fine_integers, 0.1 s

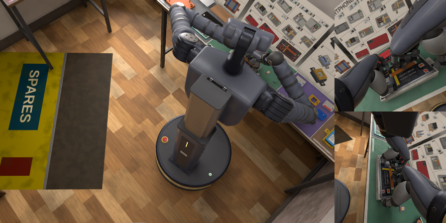R 391 -18 851, -8 0 -100, 65 76 -5, 42, tips 16 6 122, 15 84 120, 6 43 74, -10 40 66, -21 39 59. L 429 57 836, 3 -16 -99, -97 22 -6, 12, tips 18 -27 106, 18 -64 108, 6 -43 74, -10 -40 66, -21 -39 60. Base. Camera -596 -141 2164, 33 22 -92, 62 -79 4
39052,-1804,85116,-10610,-28809,483,4214,1586,642,12247,1520,8403,12013,645,4308,7395,-988,4005,6597,-2120,3905,5927,42929,5702,83591,19011,-23876,2213,1152,1777,-2721,10570,1757,-6443,10789,585,-4302,7430,-1009,-4035,6587,-2095,-3939,5973,0,0,0

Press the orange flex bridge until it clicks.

39571,-2813,86251,-10070,-28867,726,2858,1580,1724,10642,1616,7754,10727,642,4310,7367,-994,4001,6584,-2131,3952,5889,44280,7798,85976,18037,-22705,3490,950,1778,-2839,10555,1747,-6413,10767,575,-4314,7453,-1013,-4034,6567,-2136,-3946,5898,0,-1,2
